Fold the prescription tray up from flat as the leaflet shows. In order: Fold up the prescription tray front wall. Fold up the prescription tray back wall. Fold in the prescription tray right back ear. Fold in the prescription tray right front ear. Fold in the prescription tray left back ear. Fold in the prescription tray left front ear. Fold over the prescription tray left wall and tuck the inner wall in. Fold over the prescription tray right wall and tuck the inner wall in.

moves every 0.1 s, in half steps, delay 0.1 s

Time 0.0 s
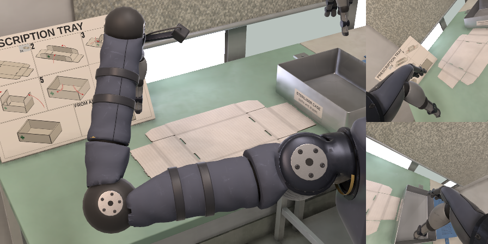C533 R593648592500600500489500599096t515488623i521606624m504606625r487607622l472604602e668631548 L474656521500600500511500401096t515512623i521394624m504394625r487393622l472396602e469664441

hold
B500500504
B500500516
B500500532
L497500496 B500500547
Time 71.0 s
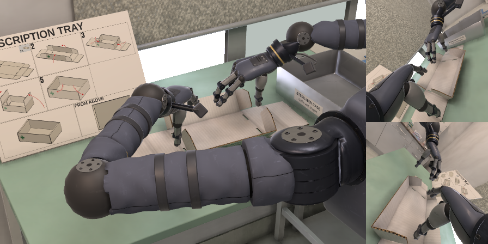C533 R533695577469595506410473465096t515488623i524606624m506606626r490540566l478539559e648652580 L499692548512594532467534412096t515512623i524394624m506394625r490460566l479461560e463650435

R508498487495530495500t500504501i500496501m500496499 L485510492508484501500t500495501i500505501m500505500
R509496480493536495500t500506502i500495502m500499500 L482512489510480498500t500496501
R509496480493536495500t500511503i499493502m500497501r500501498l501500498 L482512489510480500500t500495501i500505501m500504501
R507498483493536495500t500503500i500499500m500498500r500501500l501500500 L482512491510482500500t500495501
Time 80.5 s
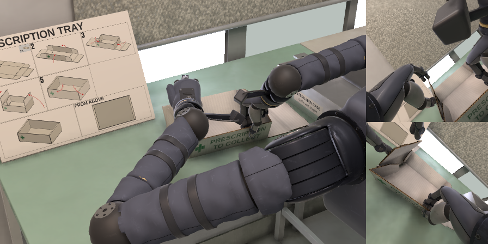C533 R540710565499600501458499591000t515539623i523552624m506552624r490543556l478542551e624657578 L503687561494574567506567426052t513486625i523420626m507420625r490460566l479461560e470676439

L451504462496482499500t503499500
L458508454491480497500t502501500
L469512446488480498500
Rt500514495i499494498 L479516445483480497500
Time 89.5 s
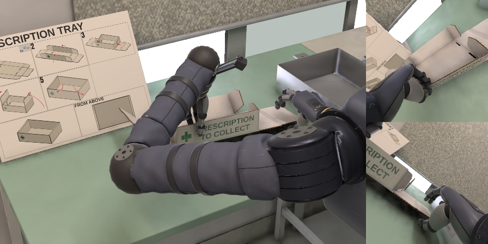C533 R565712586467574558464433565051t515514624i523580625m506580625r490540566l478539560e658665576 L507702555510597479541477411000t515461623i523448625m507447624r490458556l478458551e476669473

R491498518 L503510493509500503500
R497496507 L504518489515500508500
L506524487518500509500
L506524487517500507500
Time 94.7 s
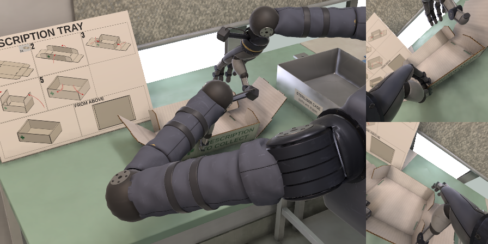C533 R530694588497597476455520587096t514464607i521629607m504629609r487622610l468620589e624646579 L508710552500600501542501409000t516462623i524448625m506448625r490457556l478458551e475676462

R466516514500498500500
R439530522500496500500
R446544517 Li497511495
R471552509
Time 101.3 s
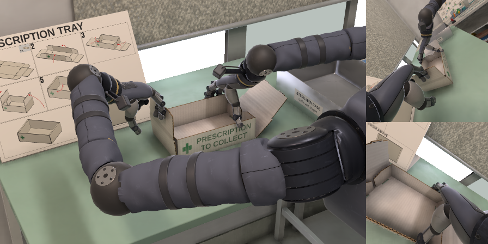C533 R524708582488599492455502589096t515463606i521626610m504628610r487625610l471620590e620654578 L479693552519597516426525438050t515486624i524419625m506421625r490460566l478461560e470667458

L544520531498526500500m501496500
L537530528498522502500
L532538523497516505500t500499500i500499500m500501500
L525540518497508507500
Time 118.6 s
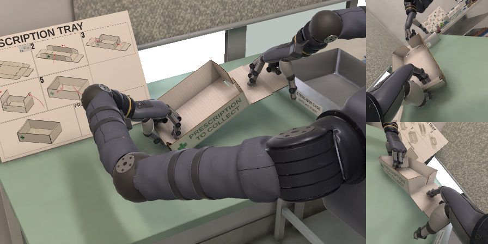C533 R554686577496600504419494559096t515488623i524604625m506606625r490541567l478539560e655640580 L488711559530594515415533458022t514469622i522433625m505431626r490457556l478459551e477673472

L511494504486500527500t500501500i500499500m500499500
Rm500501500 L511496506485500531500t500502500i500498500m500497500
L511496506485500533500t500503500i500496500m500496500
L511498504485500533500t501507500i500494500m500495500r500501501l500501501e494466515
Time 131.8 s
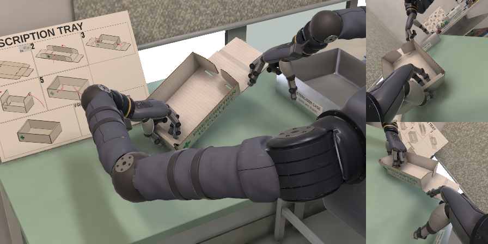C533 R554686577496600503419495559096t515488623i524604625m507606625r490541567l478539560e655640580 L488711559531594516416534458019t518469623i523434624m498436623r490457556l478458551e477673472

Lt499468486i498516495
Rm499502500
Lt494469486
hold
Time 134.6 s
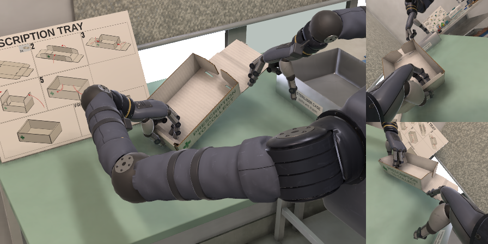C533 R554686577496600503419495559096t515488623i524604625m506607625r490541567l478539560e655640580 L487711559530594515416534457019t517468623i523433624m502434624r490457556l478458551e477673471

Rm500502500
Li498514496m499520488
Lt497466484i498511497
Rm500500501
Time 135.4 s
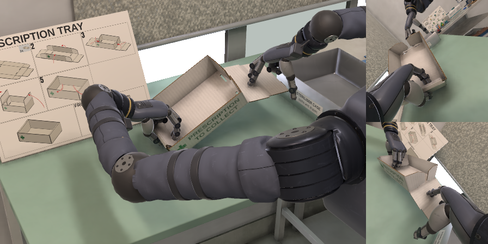C533 R554686577496600504419494559096t515488623i524604625m507607625r490541567l478539560e655640580 L488711559530594515416533458020t512470623i524437624m508433625r490456556l478458551e477673471

hold
hold
Lt502465484m498521487
hold
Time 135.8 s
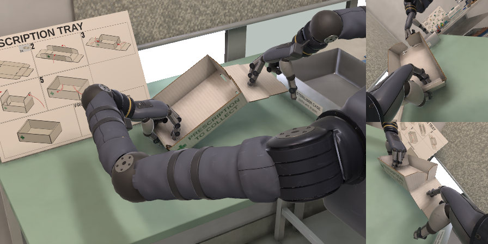C533 R554686577496600504419494559096t515488623i524604625m506607625r490541567l478539560e655640580 L488711559530594515415533458020t511470623i523437624m507433625r490456556l478458551e477673471

Rm500499500
hold
Rm500498500
hold
Lt504466484m500522486r500501500
hold
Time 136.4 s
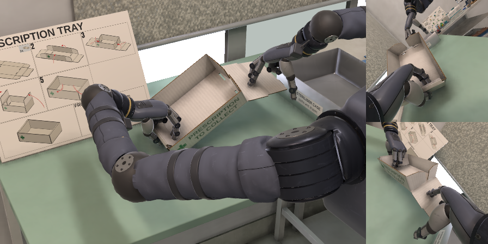C533 R554686577496600504419494559096t515488623i524604625m506606625r490541567l478539560e655640580 L488711559530594515415533458020t511470623i523437624m506433625r490456556l478458551e477673471

hold
Lt502465484m496521488
hold
Rm499501500
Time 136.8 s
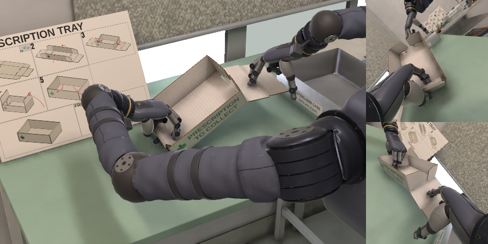C533 R554686577496600504419494559096t515488623i524604625m506605625r490541567l478539560e655640580 L488711559530594515416533458020t513470623i523437624m508433625r490456556l478458551e477673471

Li498510497m498522487
Rm500501501
Lt505465484m498522486
hold
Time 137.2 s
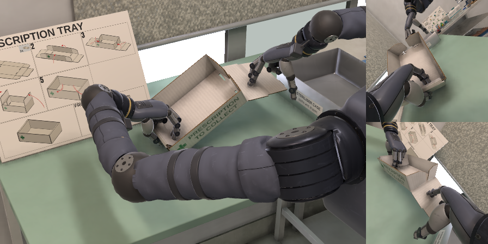C533 R554686577496600504419494559096t515488623i524604625m506607626r490541567l478539560e655640580 L488711559530594515416534458020t512470623i523437624m507433625r490456556l478458551e477673471

hold
Rm500499500
hold
Rm500498500
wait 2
Rm501499499
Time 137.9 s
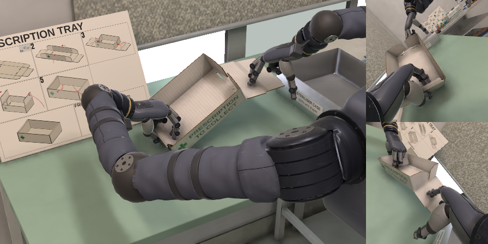C533 R554686577496600504419494559096t515488623i524604625m506606626r490541567l478539560e655640580 L488711559530594515416534458019t512469623i522437624m504434625r490456555l478458551e477673471

hold
hold
Lt506466485m501523486
hold
Rm500500501
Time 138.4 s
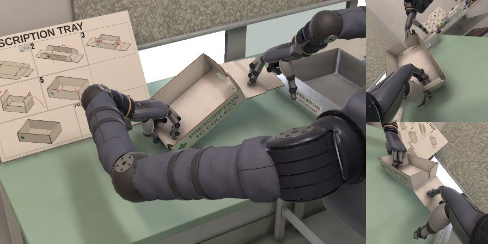C533 R554686577496600504419494559096t515488623i524604625m507606625r490541567l478539560e655640580 L488711559530594515416534458019t512469623i522436624m502434624r490456555l478458551e477673471

L502500502497500507500t504467485i500512496m506521486
L507502503490500516500
L509500505489500522500t502468485i500514495
L509502503490500524500
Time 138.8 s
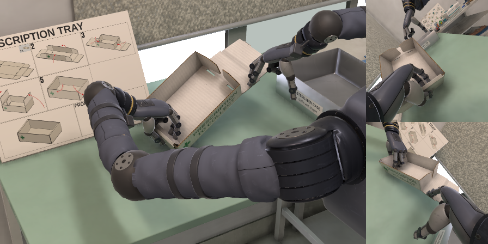C533 R554686577496600503419495559096t515488623i524604625m507606625r490541567l478539560e655640580 L488711559525596512414528457017t515468623i522435624m499436623r490457556l478458551e476672472

L506504501488500524500t501469486
L506506501488500524500
L507506503490500524500
L505508503489500522500t500466485i499518495m506524486e500482510
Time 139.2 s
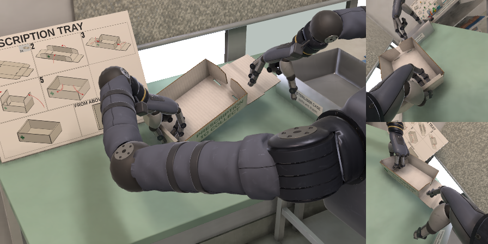C533 R554686577496600503419494559096t515488623i524604625m507606626r490541567l478539560e655640580 L489711560508600504411508456017t515467623i522435624m499436623r490457556l478458551e476668474

L502510502489500522500e500480512
L504510501489500522500
L507506503491500522500
L507506503491500522500t503464483i497513495m501524485
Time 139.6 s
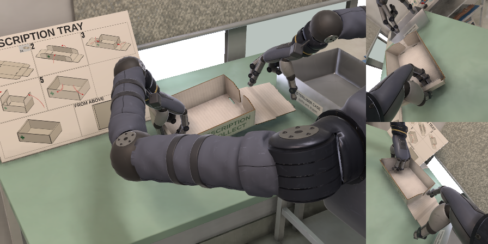C533 R554686577496600503419494559096t515488623i524604625m507606626r490541567l478539560e655640580 L490712560492600495411490455017t512468623i524438624m504435625r490457556l478458551e476664477

L504506501491502520500
L502504502492500515500
L503504504494500515500
L503504504494500515500t505469487i499511497m503523487
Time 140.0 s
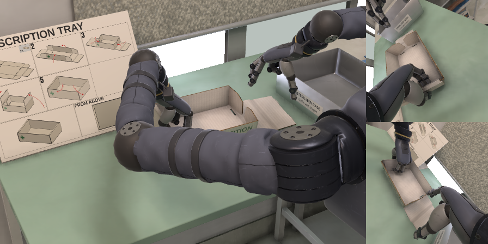C533 R554686577496600503419494559096t515488623i524604625m507606626r490541567l478539560e655640580 L491712560478597488413475457016t510468623i522438623m502435625r490457556l478458551e478662481

L502502502496502511500t502486496i500504499m502509496
L504502501497502509500t499500500i500499500m499500500
L502500500t498502500i499498500m495499500
Lt500502499i499497500m498497500
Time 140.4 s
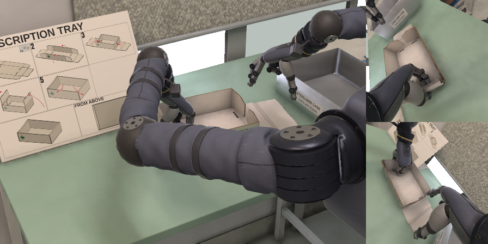C533 R554686577496600503419495559096t515488623i524604625m507606626r490541567l478539560e655640580 L491712561471595485415467458019t510470624i523437623m504434625r490457556l478458551e479660483

Lt501502499i500496500m499496500
Lt503508500i501490501m500493500r500501502l501501503
Lt505509501i501488502m502492500r500502506
Lt505508501i501488502m503494500r500501504l501502506
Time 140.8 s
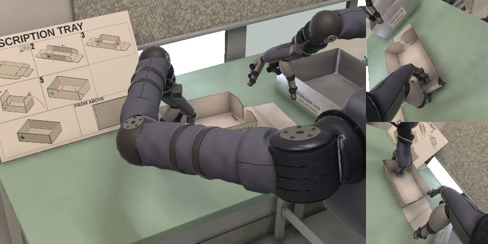C533 R554686577496600503419495559096t515488623i524604625m507606626r490541567l478539560e655640580 L491712561470594485416466458030t510475623i523432624m502428625r490457556l478459551e479660483

Lt503502501i501496501m503496500r500503504l500501503
Li501501500m504497500r500501506l500501505
Lt500495500i500502500m502501500r500501505
Lt501486498i499506499m500507499r500499501l501500501
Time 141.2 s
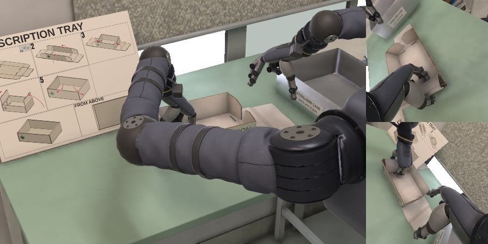C533 R554686577496600503419495559096t515488623i524604625m507606626r490541567l478539560e655640580 L491712561469594485416466458045t515482624i524422625m506421625r490460563l478461557e479660483

Lt502478495i499511499m499511498r500500497l501499497
L500502500t502477494i499512498m499512497l501499497
Lt501488497i499506499m500507498r500500497l501500498
L500502500t500494499i500505499m500507499r500500497l500500498
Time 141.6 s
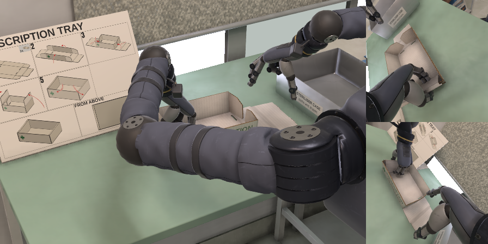C533 R554686577496600503419495559096t515488623i524604625m507606626r490541567l478539560e655640580 L491712561469594485416466458028t516470623i523427625m506427625r490460563l479460556e479660483

Lt499498500i500503500m500504500l500500498
Lt499500501i500502500m500503500r500500497l500500498
Lt499501500i500501500m500502499l500499498
Lt499501500i500499500m500501500r500499499
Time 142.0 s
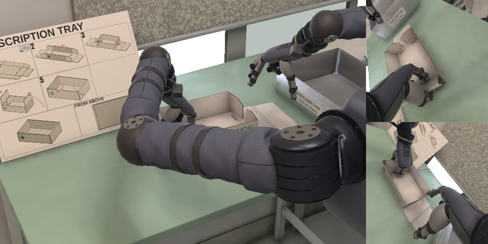C533 R554686577496600503419494559096t515488623i524604625m507606626r490541567l478539560e655640580 L491712561469594485416466458029t515472624i523428625m506427625r490460560l479460554e479660483

Lr500498500
Lt499501500m500500501r500499501l500501501
Lr500500502l501501502
Lt500501500r500500503l501501503
Li500499500r500500503
Lm500499499l500500502
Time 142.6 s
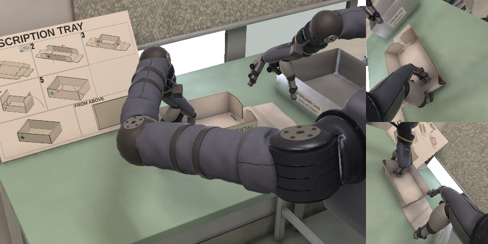C533 R554686577496600503419494559096t515488623i524604625m507606626r490541567l478539560e655640580 L491713561469594485416466458033t514475624i523427625m506427625r490459561l479460555e479660483

Lm500499500r500501502l500500502
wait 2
Lt501501500
hold
Lr500500501
Ll500500501
hold
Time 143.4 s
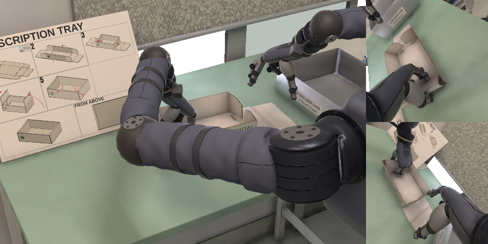C533 R554686577496600503419495559096t515488623i524604625m507606626r490541567l478539560e655640580 L491713561469594485416466458035t515476624i524426625m506427625r490460564l479460558e479660483

hold
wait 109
L497496505503504493500
L496492511506510485500t500502500i500498500m500498500
L493490507511508478500t500506501i500496500m500496500r500500501l500501501
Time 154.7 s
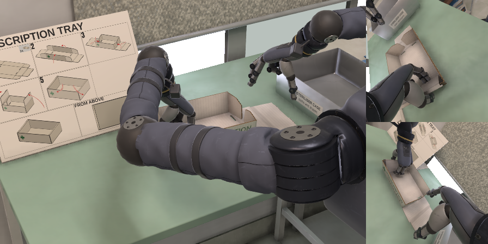C533 R554686577496600503419494559096t515488623i524604625m507606626r490541567l478539560e655640580 L491712561472595487414469460035t515477624i524426625m506426625r490460565l479460558e479660483

L492488499512502474500t500507500i500497500
L491486495513500471500t500507500i500496500m500496500
L493484495513500469500m500497500
L491482495512500472500t500503500m500496500
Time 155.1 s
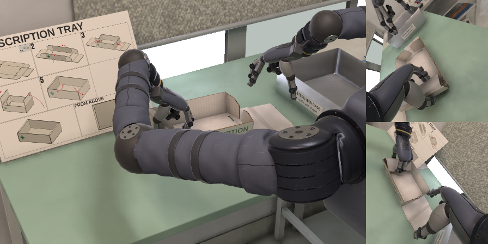C533 R554686577496600503419495559096t515488623i524604625m507606626r490541567l478539560e655640580 L490710562492600497409491460048t515484624i524421625m506421625r490460566l479461559e478663480

Rt500502501i500499500m499498500 L491474497510500474500i500499500
R507504505505506505500 L491462497509500478500m500499500
R515508508510512511500t500504502i500498501m500497500 L493448497508500485500m500501500e491486493
R519510507512516512500t500507502i500502499m500499500r500500499 L497430496505500491500m500502500e488470498
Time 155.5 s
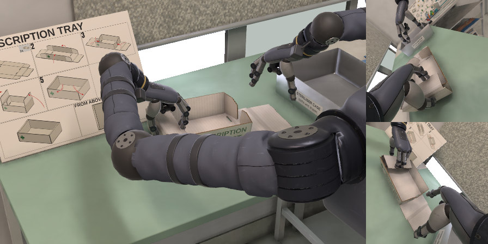C533 R554686578493600506421491561096t515490623i523600626m506604626r490541567l478539560e656640580 L489703562510599504409511460054t515488624i524420625m506418625r490460566l479461559e477665477

R519510507512516512500t500513502i501500500m500498500r500500497l501501498 L502422498501498496500
R518512509512516512500t500503500i500498500m500496500r500499500l501500500 L508450497500484498500t500498500m500503500
R518512509512516510500t500501499i500496500r500500501 L513484494496472501500m500502499
R518512509512516510500m500495500r500500501 L513500492496466501500t500492500i500503500m500504499l500500499
